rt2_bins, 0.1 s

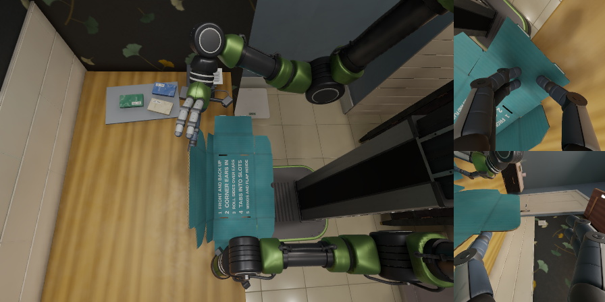R 550 -58 1186, 23 97 -9, 2 9 100, 121, tips 0 -72 145, 12 67 147, -12 67 147. L 441 213 884, -20 -14 -97, 79 56 -24, 24, tips 0 20 145, 12 -21 147, -12 -21 147. Base. Camera 505 143 1675, -8 -33 -94, -100 6 7

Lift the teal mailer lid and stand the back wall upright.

0 114 125 125 127 129 133 0 128 126 128 128 130 128 128 130 128 128 128 128 128 128 128 153 128 128 128 128 128 128 128 128 128 128 128 128
